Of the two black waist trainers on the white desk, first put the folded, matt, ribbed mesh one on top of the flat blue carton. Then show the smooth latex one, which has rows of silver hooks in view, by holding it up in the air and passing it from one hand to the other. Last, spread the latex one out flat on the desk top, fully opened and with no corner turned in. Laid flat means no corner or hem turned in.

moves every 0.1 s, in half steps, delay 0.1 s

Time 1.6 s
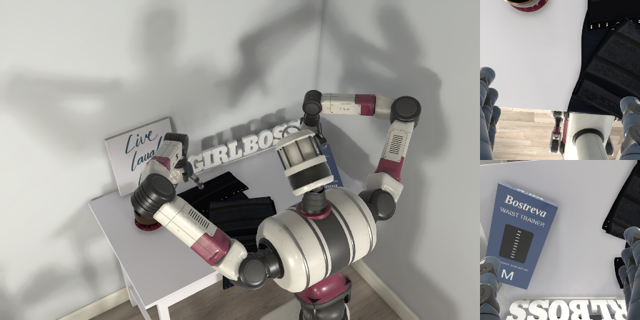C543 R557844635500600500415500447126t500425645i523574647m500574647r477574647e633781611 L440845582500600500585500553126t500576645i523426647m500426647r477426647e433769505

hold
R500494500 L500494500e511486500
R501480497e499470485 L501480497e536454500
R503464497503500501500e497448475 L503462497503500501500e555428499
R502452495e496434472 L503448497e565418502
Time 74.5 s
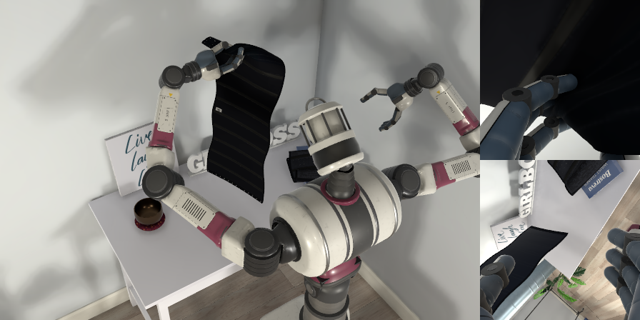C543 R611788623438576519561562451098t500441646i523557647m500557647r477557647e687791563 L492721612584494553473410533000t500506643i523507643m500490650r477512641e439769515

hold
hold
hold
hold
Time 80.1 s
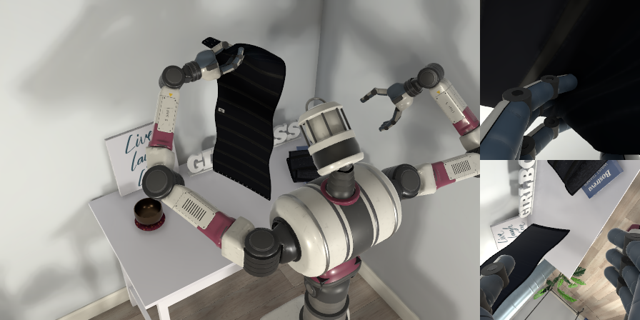C543 R611788623438576519561562451098t500441646i523557647m500557647r477557647e687791563 L492721612584494553473410533000t500506643i523507643m500490650r477512641e439769515

hold
hold
hold
hold
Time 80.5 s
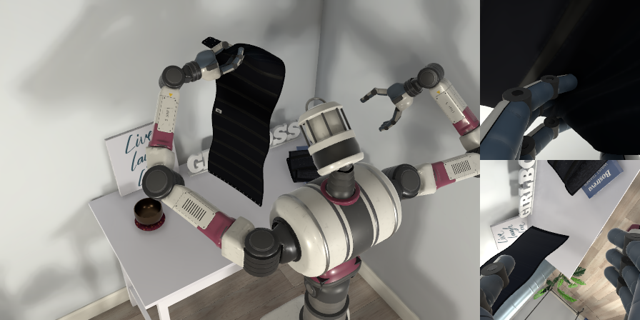C543 R611788623438576519561562451098t500441646i523557647m500557647r477557647e687791563 L492721612584494553473410533000t500506643i523507643m500490650r477512641e439769515

hold
hold
hold
hold
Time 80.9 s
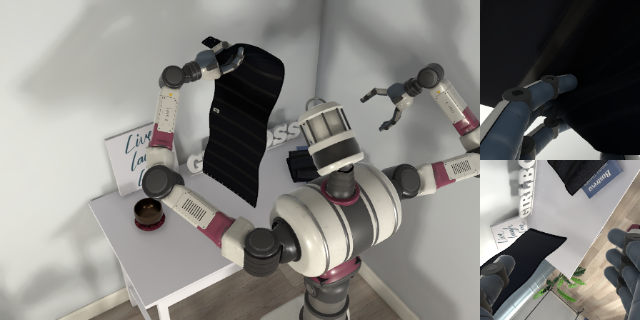C543 R611788623438576519561562451098t500441646i523557647m500557647r477557647e687791563 L492721612584494553473410533000t500506643i523507643m500490650r477512641e439769515

hold
hold
hold
hold
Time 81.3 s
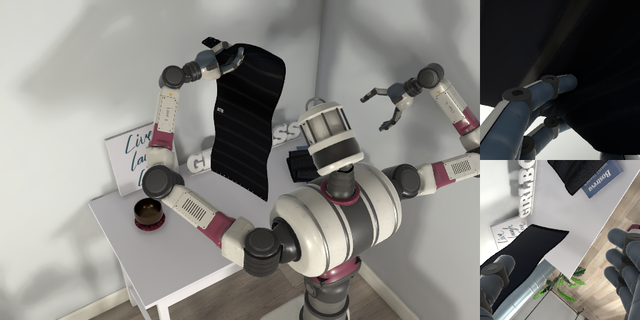C543 R611788623438576519561562451098t500441646i523557647m500557647r477557647e687791563 L492721612584494553473410533000t500506643i523507643m500490650r477512641e439769515

hold
hold
hold
hold
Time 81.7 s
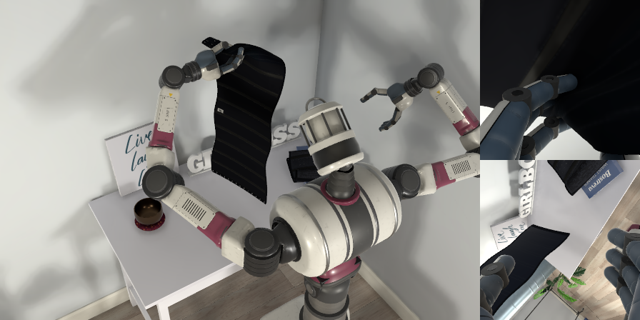C543 R611788623438576519561562451098t500441646i523557647m500557647r477557647e687791563 L492721612584494553473410533000t500506643i523507643m500490650r477512641e439769515

hold
hold
hold
hold
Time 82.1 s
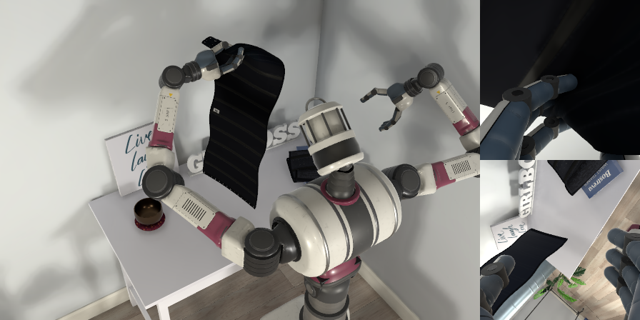C543 R611788623438576519561562451098t500441646i523557647m500557647r477557647e687791563 L492721612584494553473410533000t500506643i523507643m500490650r477512641e439769515

hold
hold
hold
hold
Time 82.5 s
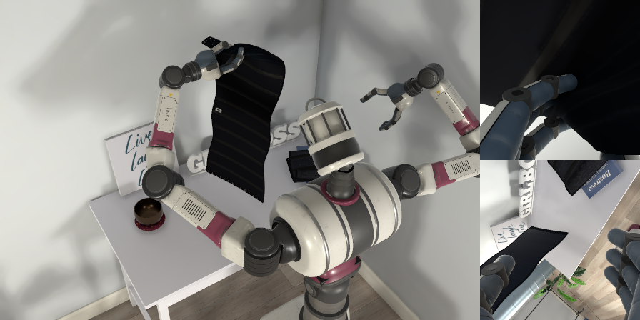C543 R611788623438576519561562451098t500441646i523557647m500557647r477557647e687791563 L492721612584494553473410533000t500506643i523507643m500490650r477512641e439769515

hold
hold
hold
hold
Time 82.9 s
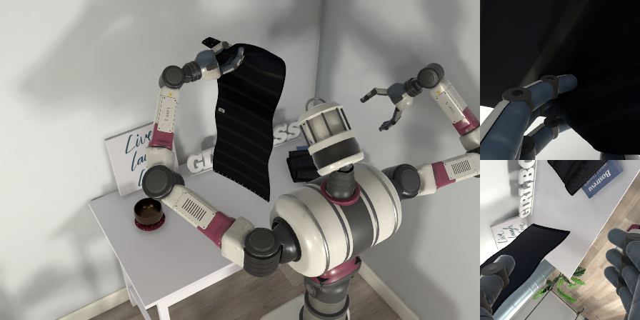C543 R611788623438576519561562451098t500441646i523557647m500557647r477557647e687791563 L492721612584494553473410533000t500506643i523507643m500490650r477512641e439769515

hold
hold
hold
hold
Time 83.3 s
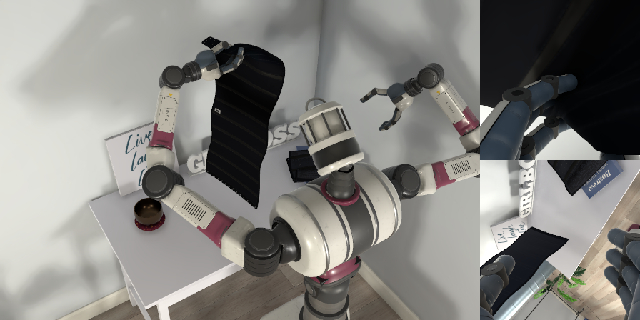C543 R611788623438576519561562451098t500441646i523557647m500557647r477557647e687791563 L492721612584494553473410533000t500506643i523507643m500490650r477512641e439769515

hold
hold
hold
hold
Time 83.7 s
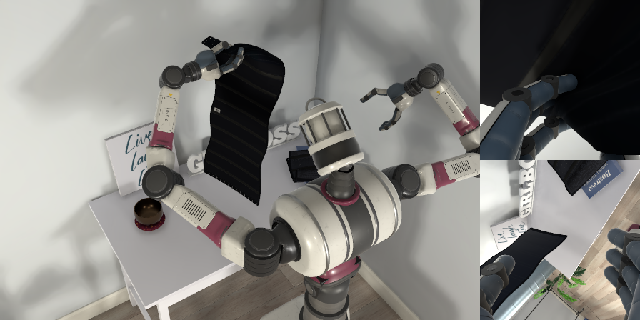C543 R611788623438576519561562451098t500441646i523557647m500557647r477557647e687791563 L492721612584494553473410533000t500506643i523507643m500490650r477512641e439769515

hold
hold
hold
hold
